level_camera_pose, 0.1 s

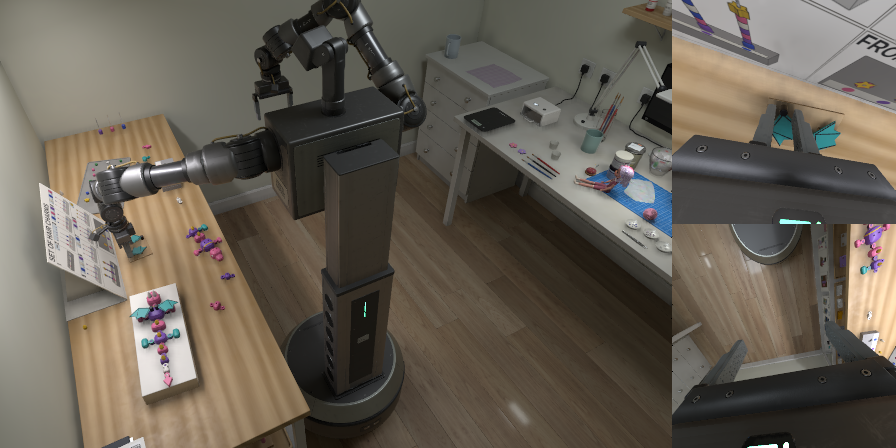R -222 882 1548, 0 100 0, -89 0 -45, 110. L -757 1266 1226, 0 100 0, -54 0 84, 24. Base. Camera 1299, 0 68 73, 100 0 0
R444721637500600500411500455110 L311817557500600500446500584024 B500500500

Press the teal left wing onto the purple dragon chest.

hold
